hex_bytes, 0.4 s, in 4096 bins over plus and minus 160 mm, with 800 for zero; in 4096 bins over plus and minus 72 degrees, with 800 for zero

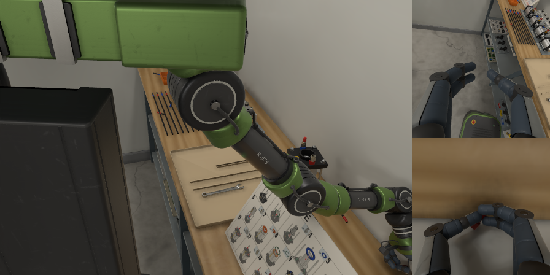R 581 905 662, 8 100 2, -38 1 93, 0, tips 0 -8 128, 12 3 130, -12 8 130. L -525 648 968, 6 65 76, 98 -18 8, 20, tips 0 19 145, 12 -18 147, -12 -18 147. Base. Camera 1780, 0 55 83, 100 -1 0

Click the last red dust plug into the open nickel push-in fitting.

8008037CB800800800FFF800800800800800800800800800800800800800800800D85800800800800800800800800800800800800
